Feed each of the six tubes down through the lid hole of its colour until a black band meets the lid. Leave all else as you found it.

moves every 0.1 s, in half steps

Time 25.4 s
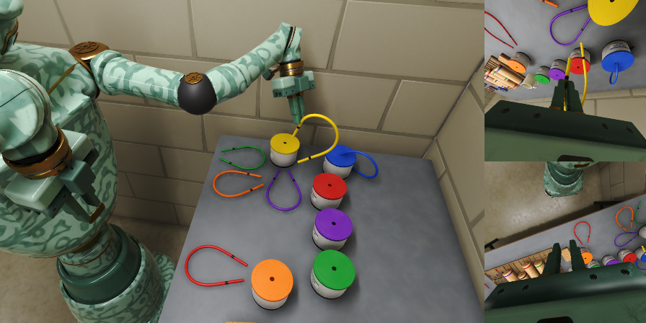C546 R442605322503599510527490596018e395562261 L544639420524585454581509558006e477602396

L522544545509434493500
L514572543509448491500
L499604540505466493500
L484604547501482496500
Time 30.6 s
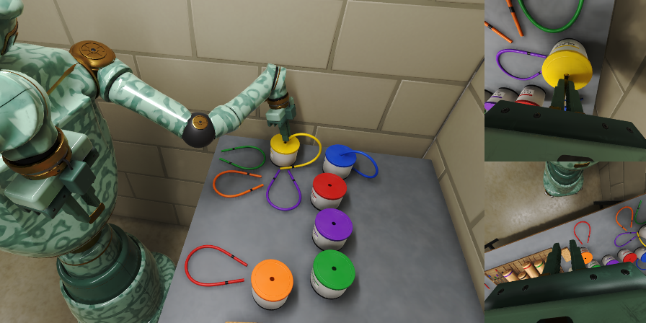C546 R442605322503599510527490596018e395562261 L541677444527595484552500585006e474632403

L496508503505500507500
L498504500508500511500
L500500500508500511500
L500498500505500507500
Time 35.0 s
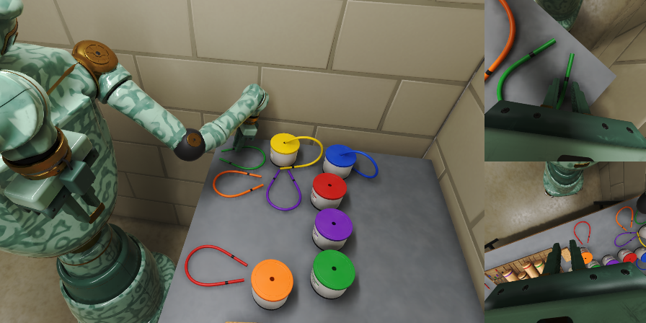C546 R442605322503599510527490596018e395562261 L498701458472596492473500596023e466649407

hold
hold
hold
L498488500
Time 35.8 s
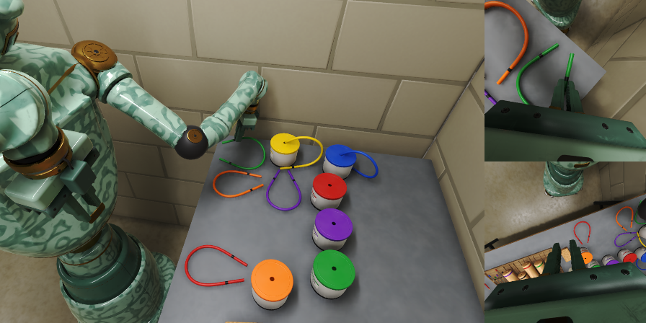C546 R442605322503599510527490596018e395562261 L499685456480598494474500597006e469641401

L522374469508506473500
L527382462512508466500e493436434
L532388455511508462500
L537394446511508460500
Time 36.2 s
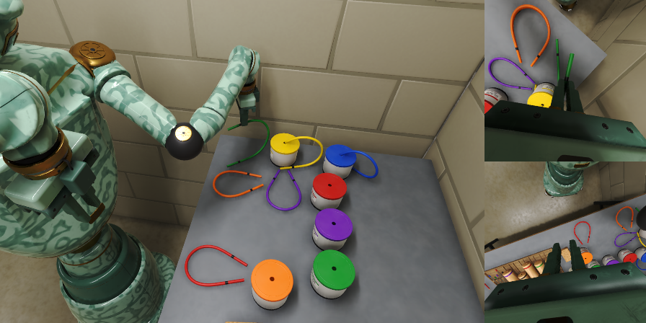C546 R442605322503599510527490596018e395562261 L506661447504600502479499598006e468628388

L542402440513510460500
L548408435514512458500e461524469
L553416426512512458500e464554491
L557426416511512460500e470558502
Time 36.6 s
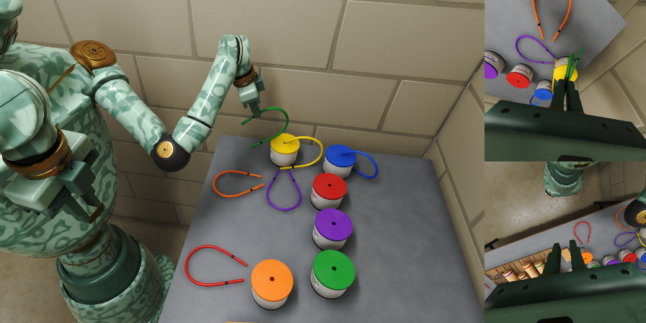C546 R442605322503599510527490596018e395562261 L516642433534594511486494599006e460631381

L562432409511514462500e477552509
L567438400511514464500e492558533
L570448394510514466500
L573462387506516471500
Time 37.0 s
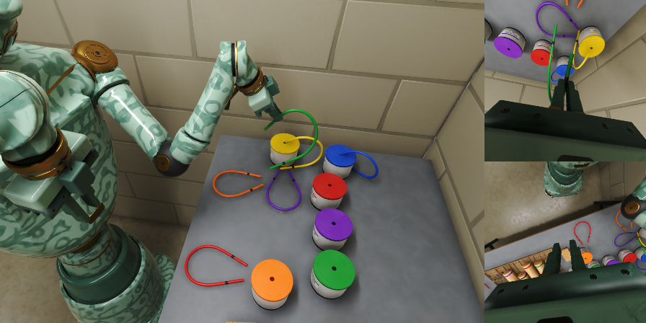C546 R442605322503599510527490596018e395562261 L528631415554583514492488599006e459642387

L575472383505518475500
L574480379505518477500e529508549
L574488377503518479500e521490521
L574494375500520482500
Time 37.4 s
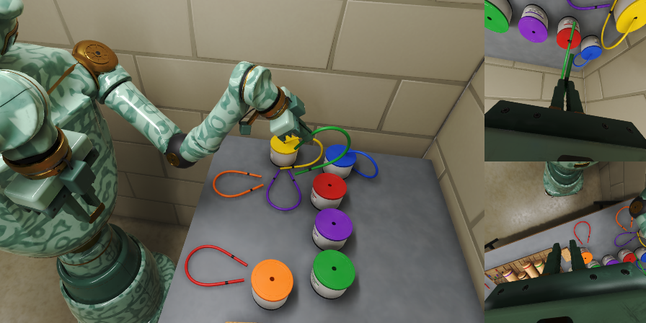C546 R442605322503599510527490596018e395562261 L546626387568573510503484599006e464643395

L576500375498524484500
L576510377496526484500
L574520379492530487500
L568534390486538488500
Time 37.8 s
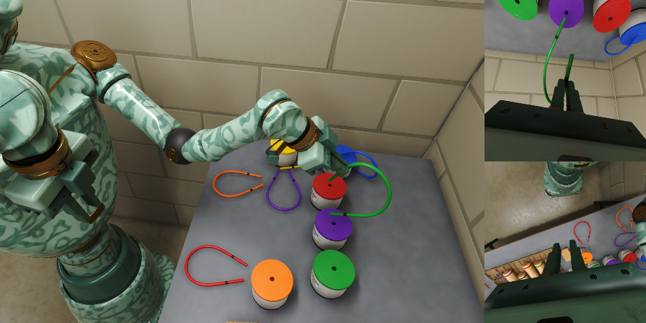C546 R442605322503599510527490596018e395562261 L562629362574567495520486597006e466634390

L562552409480544489500
L549574433476544489500
L536596455475542491500
L513614464479532493500
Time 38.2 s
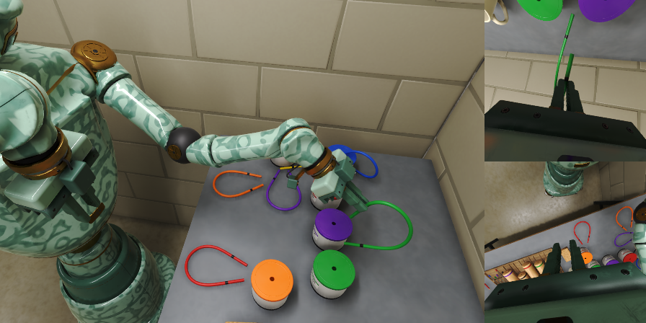C546 R442605322503599510527490596018e395562261 L571646349572559463547498588006e467634391

L485622462487518496500
L459602453
L446562447e453540478
L451526452e463526481
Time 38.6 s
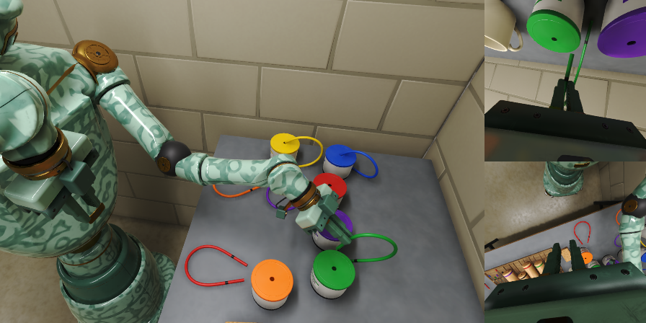C546 R442605322503599510527490596018e395562261 L563663339571556457552500586006e459643389

L467510468e479516491
L484504486
L493502495
hold
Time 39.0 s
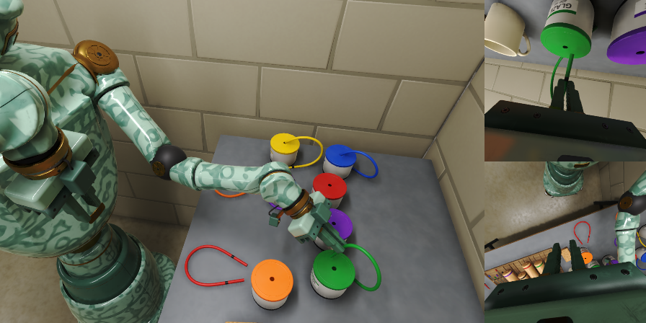C546 R442605322503599510527490596018e395562261 L560664336571556457552500586006e456646387

L498498498
hold
hold
hold
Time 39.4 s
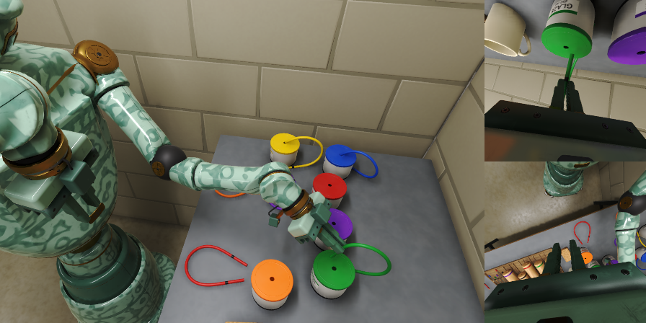C546 R442605322503599510527490596018e395562261 L560664336571557457552500586006e456646387

hold
hold
hold
hold
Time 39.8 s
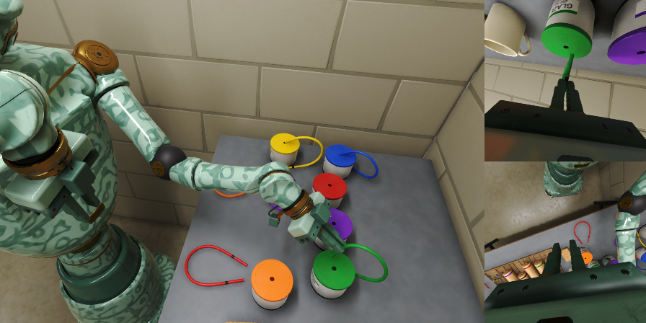C546 R442605322503599510527490596018e395562261 L560664336571557457552500586006e456645387

hold
hold
hold
hold
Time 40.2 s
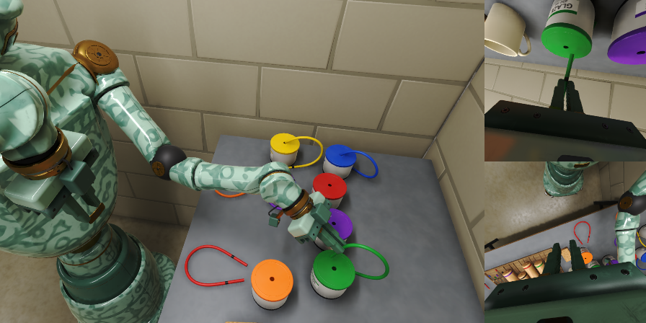C546 R442605322503599510527490596018e395562261 L560664336571557457552500586006e456645387

hold
hold
L500498500
L501500496
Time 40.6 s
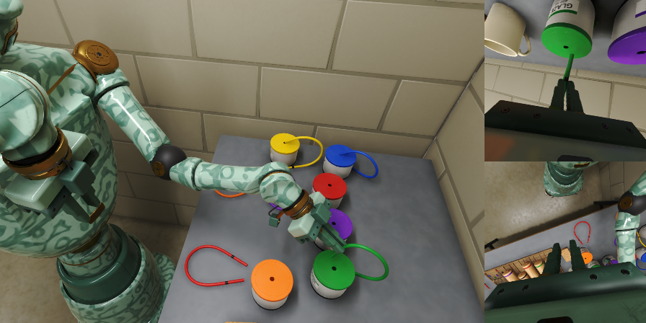C546 R442605322503599510527490596018e395562261 L560664336571557457552500586006e456645387

L503500492
L505502489
L505502489
L505502491
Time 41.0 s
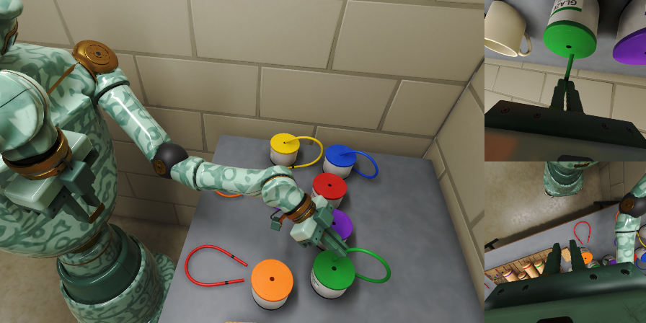C546 R442605322503599510527490596018e395562261 L561664334571557457552500586006e457643387

L503502492
L503504492
L503504492
L503504492
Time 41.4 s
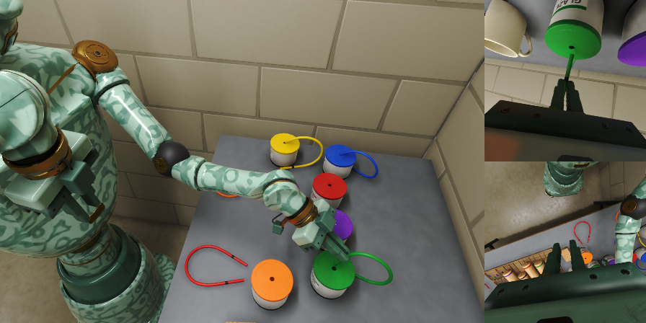C546 R442605322503599510527490596018e395562261 L562666332571557457552500586006e458641386

L503504494
L501506496
L501508496
L500508498
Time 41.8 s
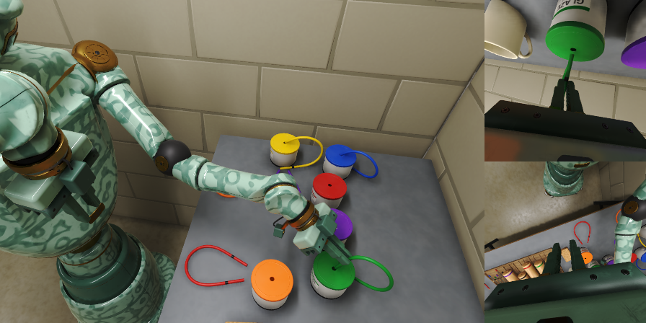C546 R442605322503599510527490596018e395562261 L563667331571557457552500586006e459640386

L498508500
L494508503
L494508503
L496510503
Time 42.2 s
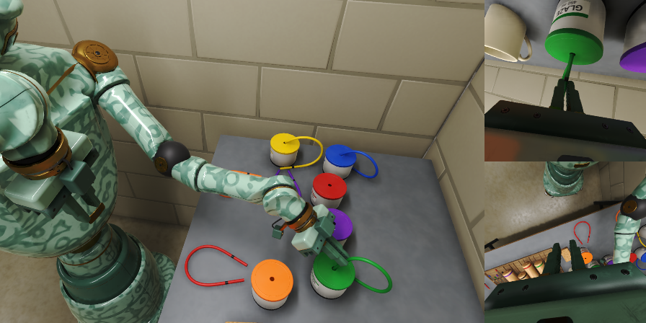C546 R442605322503599510527490596018e395562261 L562669331571556457552500586006e459641386

L498510502
L498510502500500502500
L496510503
L498510500503500504500
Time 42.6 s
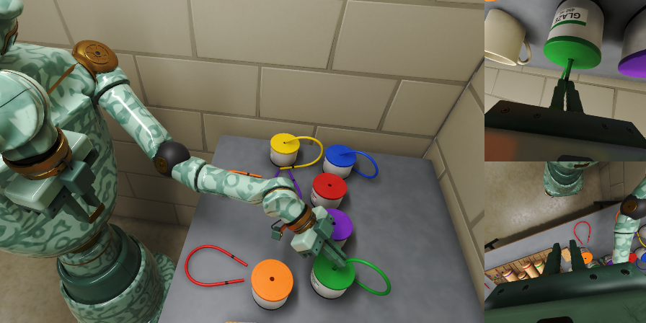C546 R442605322503599510527490596018e395562261 L562672331570558457552501586006e458641386

L498510500505500505500
L498508500505500505500
L496510501503500506500
L498510500503500506500
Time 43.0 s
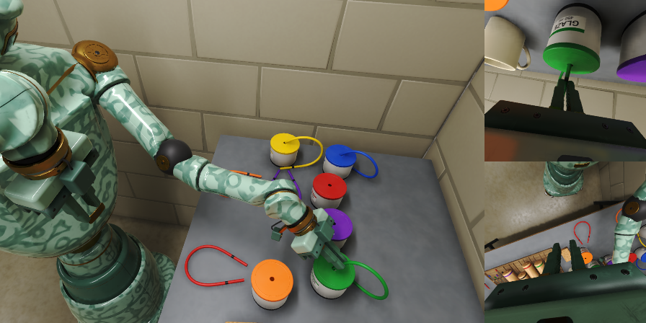C546 R442605322503599510527490596018e395562261 L562674331567562459552500586006e460640386

L498510502503500508500
L496510503503500506500
L496510503505500505500
L496510503505500505500
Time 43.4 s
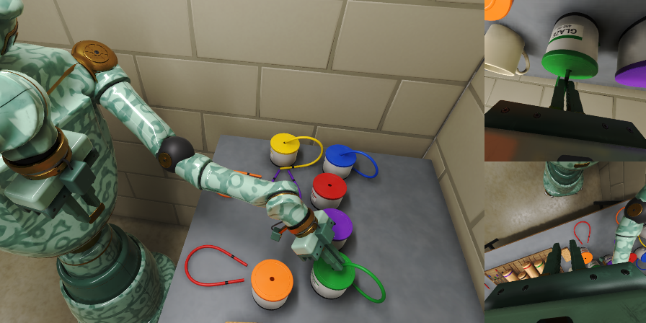C546 R442605322503599510527490596018e395562261 L561676332565566461552500586006e461638387

L496508503503500506500
L496510503503500506500
L496508503503500506500
L496508503503500506500
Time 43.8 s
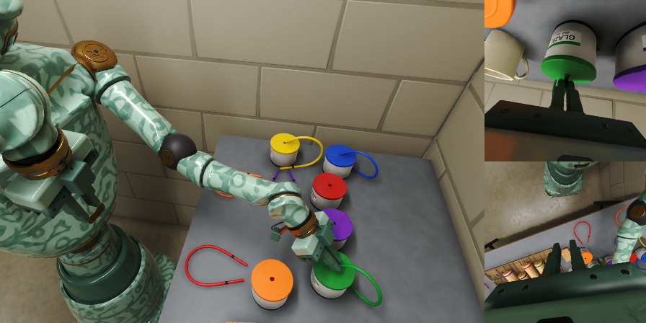C546 R442605322503599510527490596018e395562261 L561679332562569463551500586006e463636387

L496508501503500506500
hold
L498500500
hold
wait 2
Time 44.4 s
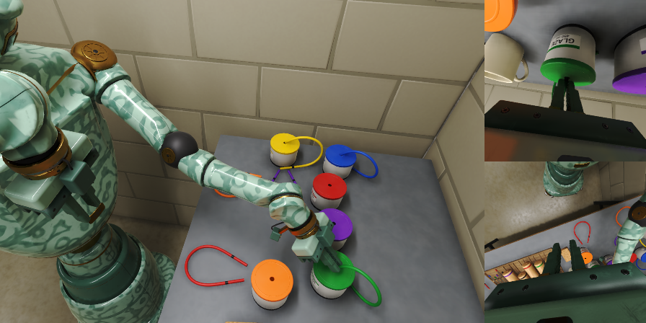C546 R442605322503599510527490596018e395562261 L560680332560571463551501586006e464634387

L498498500500500500517
hold
hold
hold
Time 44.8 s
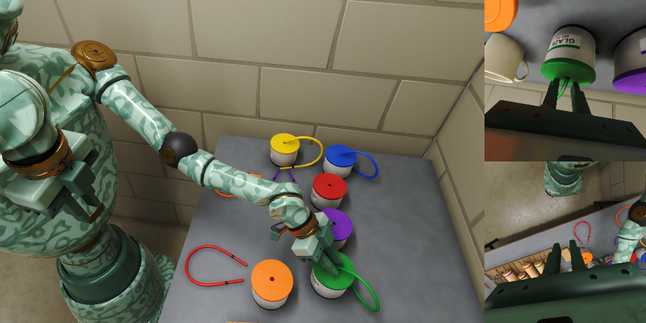C546 R442605322503599510527490596018e395562261 L560679332560571463551501586023e464634387

L498498502
L497490505
L489480512504504499500
L475464526512510496500
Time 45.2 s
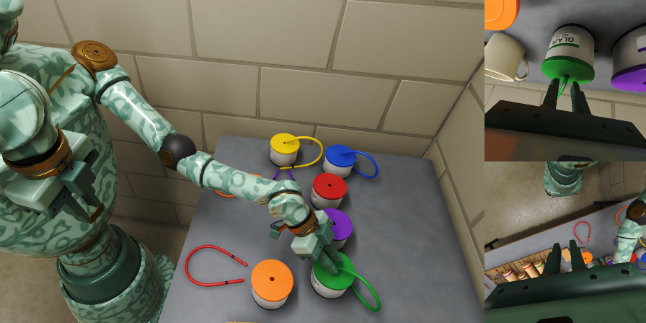C546 R442605322503599510527490596018e395562261 L559678333560571463552500585023e462637387

L465456541521518491500
L461464556532528485500
L462480562544538484500
L465496567550544483500e490550546
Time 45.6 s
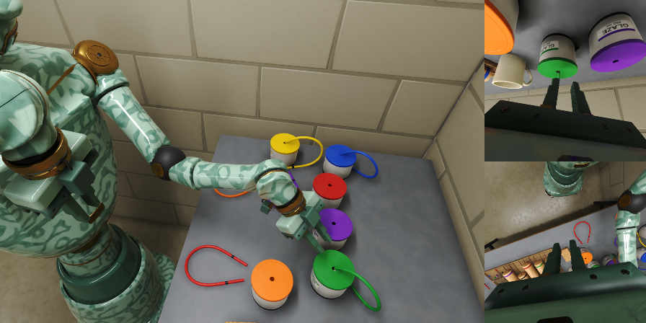C546 R442605322503599510527489596018e395562261 L551670343560573468567477571023e455649389

L469508567552546485500e498546557
L467516569553544487500e500542561
L465518569553544491500e501538564
L459518572554542493500e502536570
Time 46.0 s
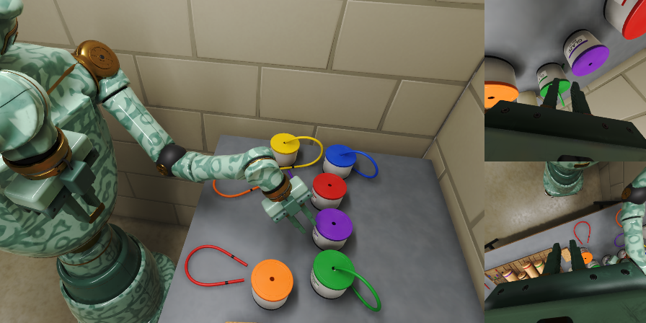C546 R442605322503599510527489596018e395562261 L544673357558578477580450532023e454658402

L454520577552540495500e503532578
L450518579550538499500e503526584
L445518582551536501500e506520590
L441518583551534503500e507512596
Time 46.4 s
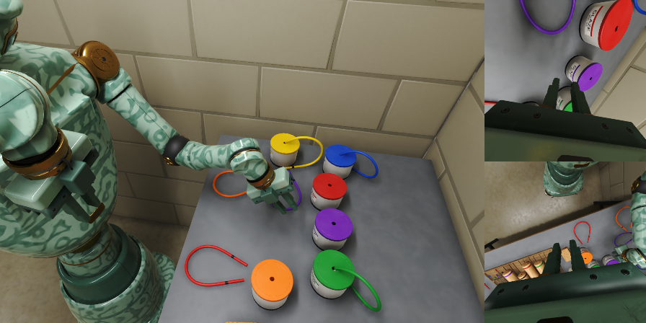C546 R442605322503599510527489596018e395562261 L533676373555583490582444489023e454664419

L439516583551534505500e510502600
L439514583551534507500e512492601
L438516581550536509500e514482601
L442518577550538511500e515472597
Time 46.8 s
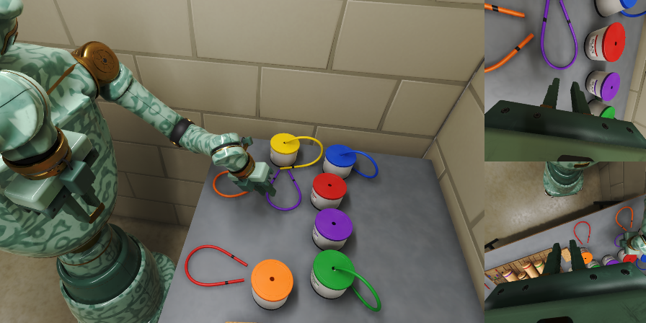C546 R442605322503599510527489596018e395562261 L520679390552585507576457451023e456663440

L445520572552540511500e516466589
L451524567552542511500
L459532558548542512500
L470548545540536511500
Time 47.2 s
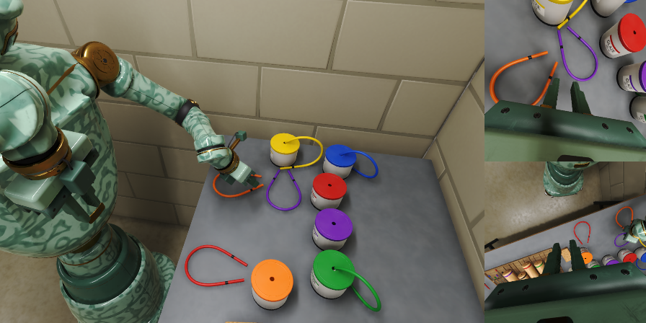C546 R442605322503599510527490596018e395562261 L510685403550584522558486420023e458658456

L480554531529526508500
L490544515517514506500
L497524505
L500510500
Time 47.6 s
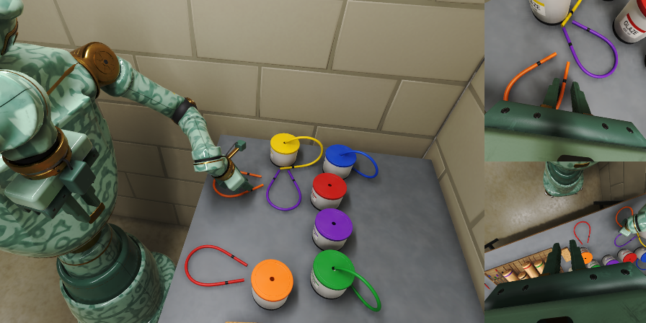C546 R442605322503599510527490596018e395562261 L507694407550582527547500412023e454659458

hold
L498500502
L498500500
L500500500
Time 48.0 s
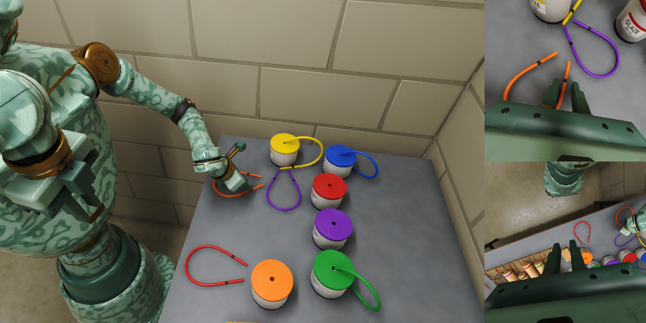C546 R442605322503599510527490596018e395562261 L507694407550582527547500412023e454660458

hold
hold
L498512500500502500500e496502503
L498522498
L498528498500502500500
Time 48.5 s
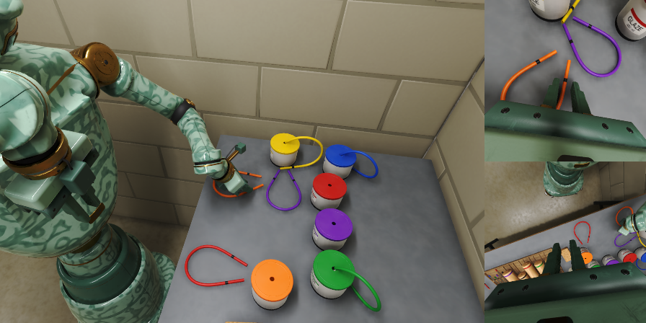C546 R442605322503599510527490596018e395562261 L507697407550582527547500412023e453660458

L500524498
L500518500
L500510502
hold
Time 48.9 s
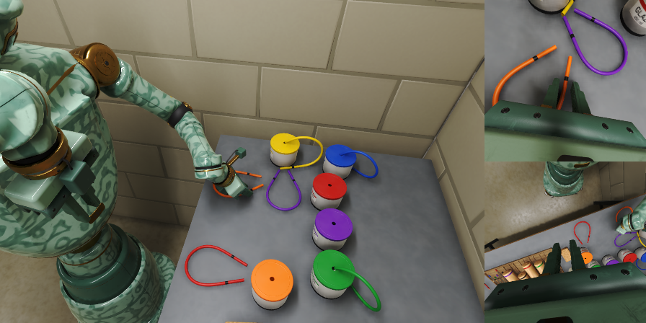C546 R442605322503599510527490596018e395562261 L507701407550582526546500411023e451663458

L498500500
hold
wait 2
L498500500500500500477
hold
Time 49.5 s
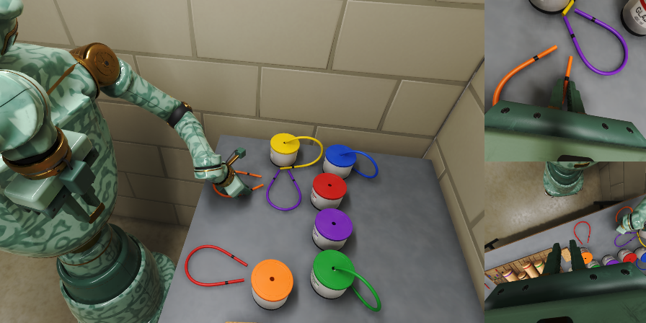C546 R442605322503599510527490596018e395562261 L507701407551582526546500411006e450663458

L500500498
hold
L500488498
L500468500
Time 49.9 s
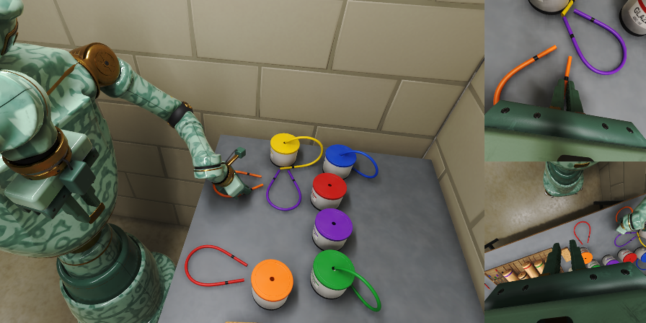C546 R442605322503599510527490596018e395562261 L507699407551582526546500411006e451662458

L506430497496498499500
L513388494492498497500e556444511
L520364487484496498500e568432507
L530360480476494499500e562434498
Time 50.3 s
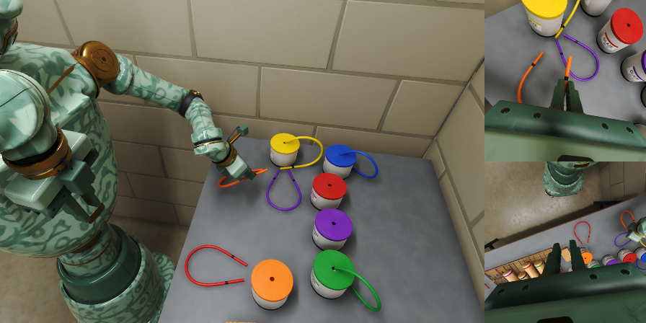C546 R442605322503599510527490596018e395562261 L510676405551583520548492413006e461653460

L538368469468492500500e552448483
L543378460462490501500
L545396447456486506500
L548414435453480510500
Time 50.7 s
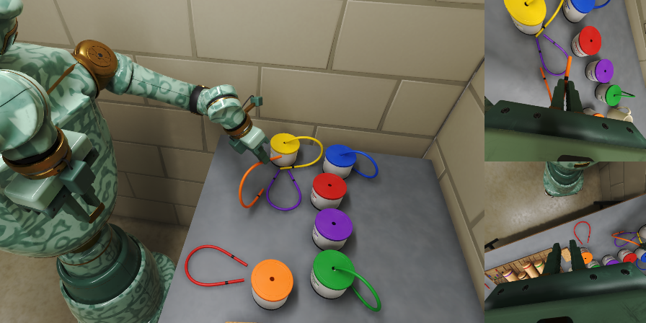C546 R442605322503599510527490596018e395562261 L520652395548588500556470423006e470644453

L546436423452478517500
L541456414453476523500
L536472408453472529500
L533486405456470534500
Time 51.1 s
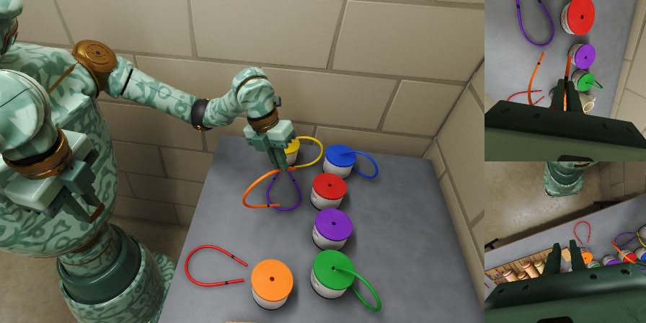C546 R442605322503599510527490596018e395562261 L528644377532592477576460449006e475642432

L531496401458472536500e499486387
L527500399461472538500e490478382
L525502400461472540500e483466377
L520502398464472543500e480448382
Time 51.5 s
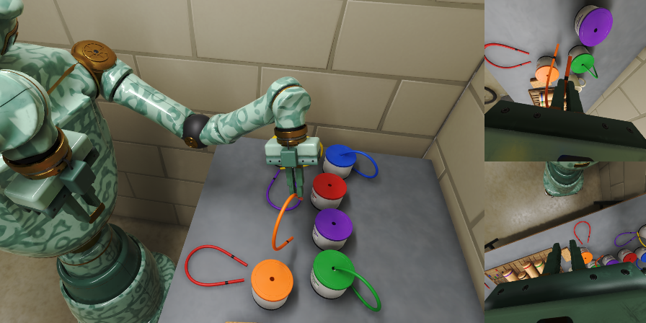C546 R442605322503599510527490596018e395562261 L535643356512589455594475476006e474636407

L514512399466474543500e483440403
L511526404467476541500
L498556413472480532500
L476594431484488518500
